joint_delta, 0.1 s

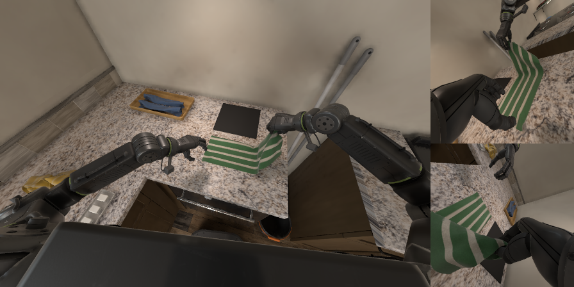R joints 44 58 -48 113 75 -54 -42, 520 -187 1102, 41 -4 -91, 21 98 5, 0, tips 16 33 103, 19 44 106, 7 43 106, -10 39 102, -23 40 92. L joints 16 54 -37 132 50 -47 11, 412 101 1062, 13 -28 -95, -67 69 -29, 47, tips 13 -9 104, 18 -69 105, 3 -70 105, -11 -70 102, -23 -72 92. Torso joints 882. Base. Head 6 54. Camera 126 7 1542, 58 6 -81, 10 -100 0

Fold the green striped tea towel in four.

Rt502532482i496477489m497490494r500500500l500500500 Lt500500500i500501500m500500500r500501500l500501500 B500500500
